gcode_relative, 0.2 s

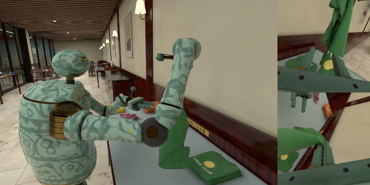R 540 -170 563, 30 81 -50, 17 47 87, 4. L 474 3 369, 64 -77 -2, -77 -64 -2, 44. Base. Camera 167 -831 659, 27 93 -23, 96 -28 -3

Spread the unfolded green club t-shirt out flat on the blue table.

T1 G91 G1 X0.0 Y0.0 Z0.0 A0.0 B0.0 C0.0 S6.1
T2 G91 G1 X-5.9 Y-7.1 Z1.3 A-0.8 B-0.3 C3.4 S43.8
